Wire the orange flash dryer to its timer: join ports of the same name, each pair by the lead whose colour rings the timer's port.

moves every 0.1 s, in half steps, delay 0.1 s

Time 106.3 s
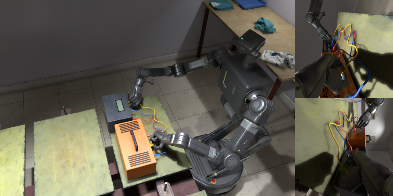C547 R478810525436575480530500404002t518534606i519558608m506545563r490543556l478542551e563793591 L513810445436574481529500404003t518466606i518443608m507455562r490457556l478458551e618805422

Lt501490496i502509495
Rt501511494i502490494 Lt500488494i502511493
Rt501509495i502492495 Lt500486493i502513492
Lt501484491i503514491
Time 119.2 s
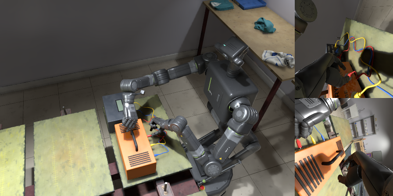C547 R477768446456585471555500417017t515524624i515569625m506543574r490540566l479539559e526758533 L514801462443580482530500405010t515471625i515436625m506456574r490459566l479461560e594810414

hold
hold
hold
hold
R502498504
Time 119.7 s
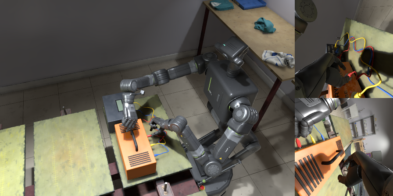C547 R477768447456585471555500417017t515524624i515569625m506543574r490540566l479539559e526758534 L514801462443580482530500405010t515471625i515436625m506456574r490459566l479461560e594810414

hold
hold
hold
R501508502 L498518501
R501520502 L496538500
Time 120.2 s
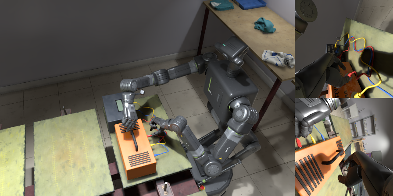C547 R477769447456585471555500417017t515524624i515569625m506543574r490540566l479539559e526758534 L514801462443580482530500405010t515471625i515436625m506456574r490459566l479461560e594810414

R498536501 L497542499
R498542501 L500530500498500501500
R501538502 L501516502
R503524503
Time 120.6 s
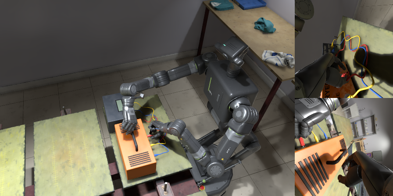C547 R476776447456585471555500417017t515524624i515569625m506543574r490540566l479539559e526762534 L513809462443580482530500405010t515471625i515436625m506456574r490459566l479461560e598812414

R503512503
hold
R503498501
hold
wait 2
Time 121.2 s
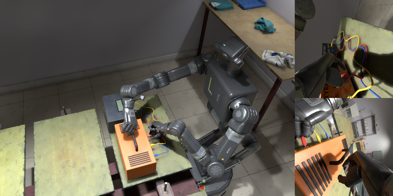C547 R477779447456585471555500417017t515524624i515569625m506543574r490540566l479539559e527765535 L513809462443580482530500405010t515471625i515436625m506456574r490459566l479461560e599812414

hold
L501498502
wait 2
Lt500494500i500505500
hold
Lt500494500i501505500
Lt500494500i501505500
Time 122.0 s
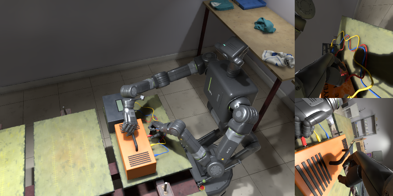C547 R477779447456585471555500417017t515524624i515569625m506543574r490540566l479539559e527764535 L513809462442580482530500405004t515467625i516440626m506456574r490459566l479461560e599812414

Lt500496499i501504499
Li500502500
Lt500496499i500503499
Lt500493498i500506498m500500498r500500498l500500498
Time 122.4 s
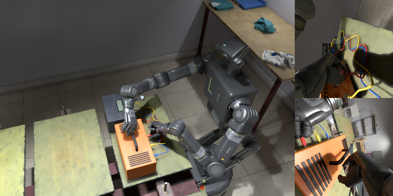C547 R477779447456585471555500417017t515524624i515569625m506543574r490540566l479539559e527764535 L513809462442580482530500405000t515462624i516444625m506456574r490459566l479461560e599812414

Lt501489496i502511496m500500497r500500497l500500497
Lm500500497
L502496504t501492497m500500497r500500497l501500497
L500494504t500503501i499497501m500500503r500500503l500500503
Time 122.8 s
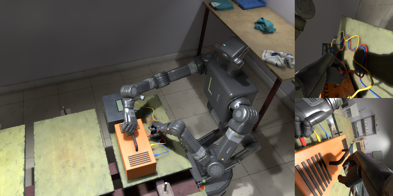C547 R477779447456585471555500417017t515524624i515569625m506543574r490540566l479539559e527764535 L513809462443580482530500405000t515459623i517448624m506456571r490460563l479461557e599812414

Lt500501500i499499500m500500503r500500503l500500503
L501494502t500495499i500504499m500500501r500500501l500500501
Lt501491497i502509497m500500497r500500497l500500497
Ll501500497
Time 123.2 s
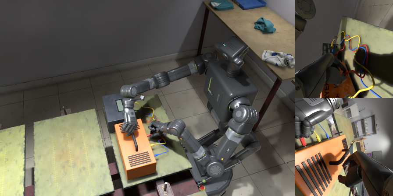C547 R477779447456585471555500417017t515524624i515569625m506543574r490540566l479539559e527764535 L513808462443580482530499405000t516459623i517448624m507456573r490460565l479461558e598812414

Lt499504502i499495502m500500502r500500502l500500502
Lt499509502i498490502r500500502
Lt499516501i497483501
Lt499516500i498488500r500500501
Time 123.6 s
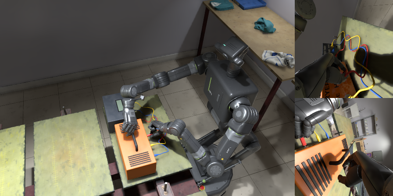C547 R477779447456585471555500417017t515524624i515569625m506543574r490540566l479539559e527764535 L513808462442580482530500405000t515463625i516443626m507456573r491460565l479461559e598812414

Lt500507500i499494500
Lt500501500i500499500
Lt500497500i500501500
Lt500498500
L503500501
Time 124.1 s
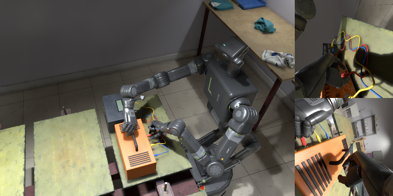C547 R477779447456585471555500417017t515524624i515569625m506543574r490540566l479539559e527764535 L513808462442580482530500405011t515472625i515435625m507456574r491460566l479461560e598812414

L503504501
hold
hold
hold
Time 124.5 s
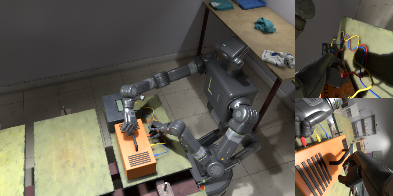C547 R477779447456585471555500417017t515524624i515569625m506543574r490540566l479539559e527765535 L513809462442580482530500405011t515472625i515435625m507456574r491460566l479461560e599812414

L501494502
L501490502
hold
hold
hold
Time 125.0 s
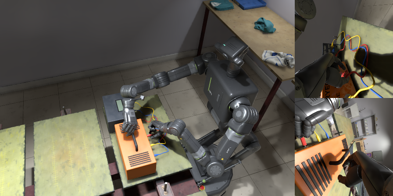C547 R477779447456585471555500417017t515524624i515569625m506543574r490540566l479539559e527764535 L513808462442580482530500405011t515472625i515435625m507456574r491460566l479461560e598812414

Lt500497500i500503500
Lt500494500i500505500
Li500505500
Lt500495500i500506500
Lt500495500i501506500
Lt501496499i501504499
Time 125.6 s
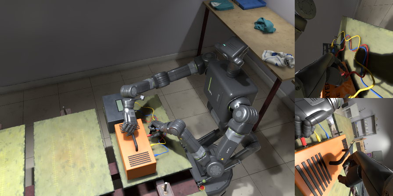C547 R477779447456585471555500417017t515524624i515569625m506543574r490540566l479539559e527764535 L513808462442580482530500405002t515465625i516441626m507456574r491460566l479461560e598812414

Lt500498500i500502500
Lt500497499i500503499
Lt500493498i501507498m500500498r499500499l500500498
Lt500499500i500501500m500500501r500500501l501500500
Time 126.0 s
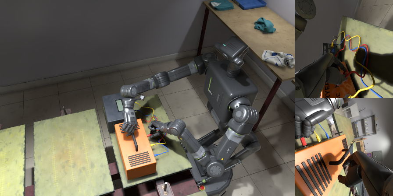C547 R477779447456585471555500417017t515524624i515569625m506543574r490540566l479539559e527764535 L513808462443580482530500405000t515463624i516444625m507456574r491460566l479461560e598812414

L501496502i500498501l500500501
Li500496501r500500501l500500501
Li500498500
hold
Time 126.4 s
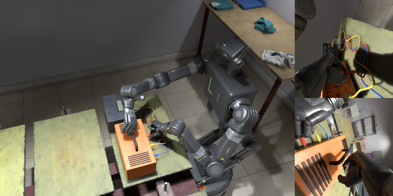C547 R477779447456585471555500417017t515524624i515569625m506543574r490540566l479539559e527764535 L513808462442580482530500405000t515462624i516445626m507456575r490460566l479461560e598812414

Lt499500500
hold
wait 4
Lt499507500i499494500
Lt499511499i499491500
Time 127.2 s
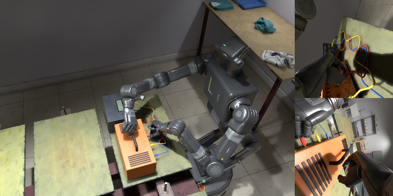C547 R477779447456585471555500417017t515524624i515569625m506543574r490540566l479539559e527764535 L513808462442580482530500405000t515462625i516444625m507456575r490460566l479461560e598812414

Lt499512499
Lt500505500
hold
Lt501498500
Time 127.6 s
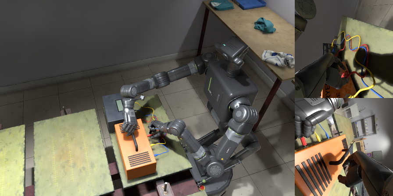C547 R477779447456585471555500417017t515524624i515569625m506543574r490540566l479539559e527764535 L513808462442580482530500405012t514473624i516436625m507456575r490460566l479461560e598812414

Lt501498500
hold
L503500501
hold
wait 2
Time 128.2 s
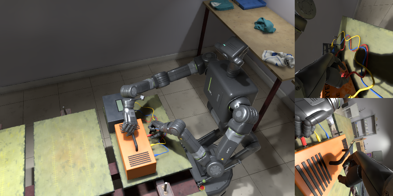C547 R477779447456585471555500417017t515524624i515569625m506543574r490540566l479539559e527765535 L513808462442580482530500405010t515471624i515435625m507456575r490460566l479461560e598812414

L502502504
L501506506
hold
hold
hold
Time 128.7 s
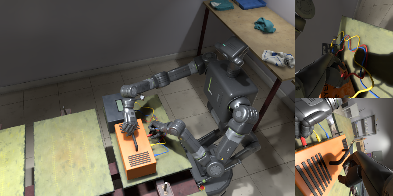C547 R477779447456585471555500417017t515524624i515569625m506543574r490540566l479539559e527765535 L513809462443580482530500405010t515471624i515435625m507456575r490460566l479461560e598812414

Lt500496500i500504500
hold
Lt500496500i500504500
Lt500496500i500504500
Lt500496500i501504500
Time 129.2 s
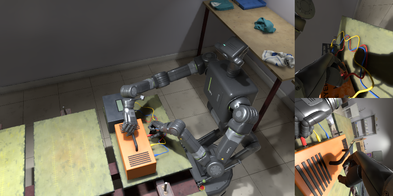C547 R477779447456585471555500417017t515524624i515569625m506543574r490540566l479539559e527764535 L513809462443580482530500405005t515467624i516439625m507456575r490460566l479461560e598812414

Lt500496500i501505500
Lt500499500i500501500
Lt500495498i500506498m500500498r500500499l500500499
Lt500499500i500501500m500500499r500500499l501500500
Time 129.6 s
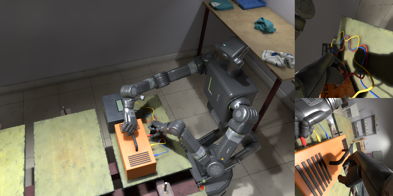C547 R477779447456585471555500417017t515524624i515569625m506543574r490540566l479539559e527764535 L513809462442580482530500405000t515463624i516443625m507456575r490460566l479461560e598812414

Lt500496499i501505499l500500499
Lt501493498i501507498m500500497r500500497l501500498
Lt500500501i500499501m500500501r500500501l500500501
Lt500499500i499500500m500500501r500500501l500500501
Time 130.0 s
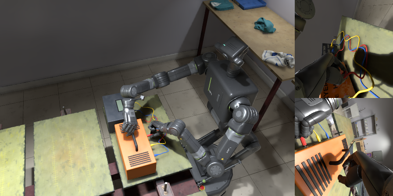C547 R477779447456585471555500417017t515524624i515569625m506543574r490540566l479539559e527764535 L513809462442580482530500405000t515460623i517448624m507456573r490460565l479461559e598812414

L501494502t499501501i499497501
L500492500t500501500
hold
Li500499500
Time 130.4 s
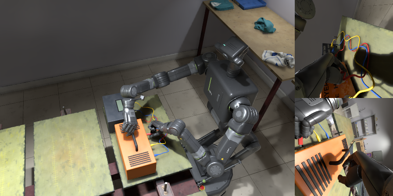C547 R477779447456585471555500417017t515524624i515569625m506543574r490540566l479539559e527764535 L512809462442580482530500405000t515461624i516446625m507456574r490460566l478461560e598812414

hold
hold
hold
hold
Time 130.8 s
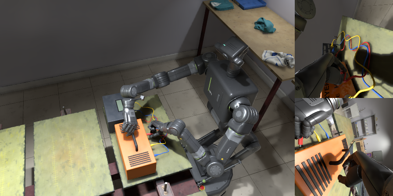C547 R477779447456585471555500417017t515524624i515569625m506543574r490540566l479539559e527764535 L512808462442580482530500405000t515462624i516445625m507456574r490460566l478461560e598812414

hold
Lt500506500i499494500
Lt500509500i499491500
hold
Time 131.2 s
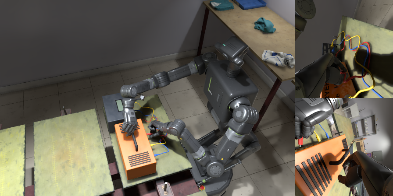C547 R477779447456585471555500417017t515524624i515569625m506543574r490540566l479539559e527764535 L512809462442580482530500405000t515463624i516444625m507456574r490460566l478461560e598812414

hold
hold
hold
L503500503
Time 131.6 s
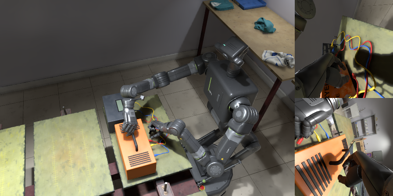C547 R477779447456585471555500417017t515524624i515569625m506543574r490540566l479539559e527764535 L512809462443580482530500405010t515471624i515436625m507456574r490460566l478461560e598812414

L503502503
L503504503
hold
hold
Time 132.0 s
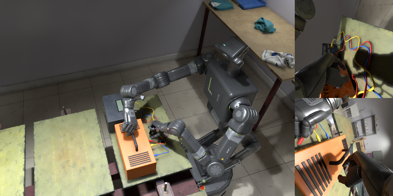C547 R477779447456585471555500417017t515524624i515569625m506543574r490540566l479539559e527764535 L513809462442580482530500405010t515471624i515436625m507456574r490460566l478461560e599812414

hold
L500498500497506497500t500502500i500497500
L497498499495514494500
L497498497491522489500t500502500
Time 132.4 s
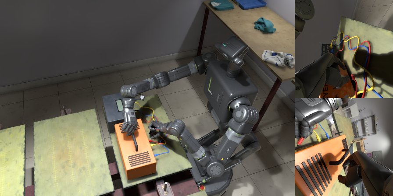C547 R477779447456585471555500417017t515524624i515569625m506543574r490540566l479539559e527765535 L513809462443580482527498404011t515471624i515435625m507456574r490460566l478461560e598812414

L497500497487530486500
L497500497484534485500
L497500497486534484500
L497500497485534482500e456470500
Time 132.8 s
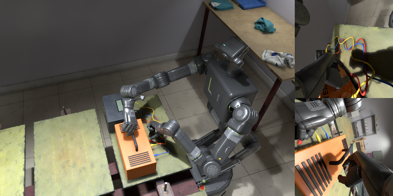C547 R477779446456585471555500417017t515524624i515569625m506543574r490540566l479539559e527764535 L512810461447584486506487401013t515473624i515433625m507456574r490460566l478461560e591806411

L495500498484534483500
L496500500484534483500
L496500500486534484500
L497500497486534484500
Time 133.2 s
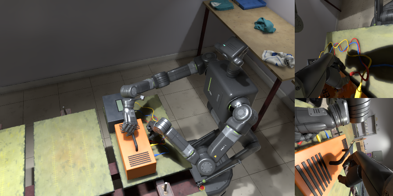C547 R477779447456585471555500417017t515524624i515569625m506543574r490540566l479539559e527765535 L511811461455588488480477405013t515473624i515433625m507456574r490460566l478461560e583800411

L497502497484534483500
L498504496484532483500e462454499
L499508494486532484500
L502514490489524490500e481466491
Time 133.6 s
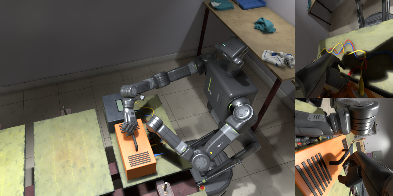C547 R477779447456585471555500417017t515524624i515569625m506543574r490540566l479539559e527765535 L510812460462592489456471415013t515473624i515433625m507456574r490460566l478461560e575792412

L507518490492516493500e493480490
L508514490496508495500e501488487
L507510492e503492488
Le502496490
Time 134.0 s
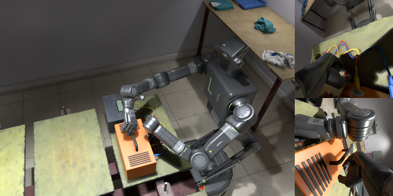C547 R477779447456585471555500417017t515524624i515569625m506543574r490540566l479539559e527765535 L511816457466593488446470422013t515473624i515433625m507456574r490460566l478461560e573787409

hold
L501498502
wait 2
Lt500495500i500505500
hold
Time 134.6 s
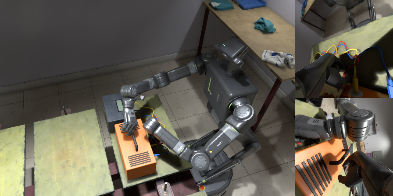C547 R477779447456585471555500417017t515524624i515569625m506543574r490540566l479539559e527765535 L511816457466593488446470421013t515473624i515433625m507456574r490460566l478461560e573786409

Li500505500
Lt500496500i500505500
Lt500497500i500505500
Lt500497500i501505500
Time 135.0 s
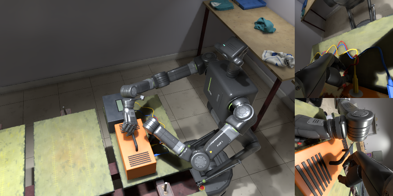C547 R477779447456585471555500417017t515524624i515569625m506543574r490540566l479539559e527765535 L511816457466593488446470421006t515468624i515439626m507456574r490460566l478461560e573786409

Lt500496500
Lt500495499i501506498
Lt501489496i502512495m500500497r500500497l501500498
Lt502484494i503517493
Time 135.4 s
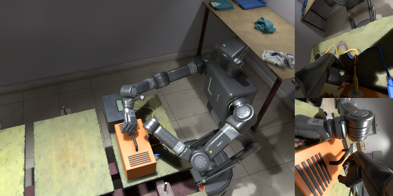C547 R477779447456585471555500417017t515524624i515569625m506543574r490540566l479539559e527765535 L511816457466593488446470421002t515466625i516442626m507456574r490460566l478461560e573786409

Lm500500497r500500497l501499497
Lt501483494m500500497r500500497l501500497
Lm500500497r500500497
Lm500500497r500500497l500500498
